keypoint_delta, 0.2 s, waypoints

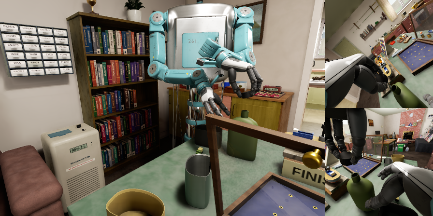R 229 201 636, 57 72 -40, -57 0 -82, 78, tips 15 1 125, 21 93 126, 4 93 125. L 287 108 598, 21 95 -22, -67 31 68, 26, tips 15 -26 124, 21 -66 125, 4 -67 125. Base. Camera 350, -1 25 97, 100 3 0

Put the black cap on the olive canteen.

R509508494503499505500499496t500500500i500500500m500500500 L496509500511495489491504510t502488497i500509498m500502500 B500500500
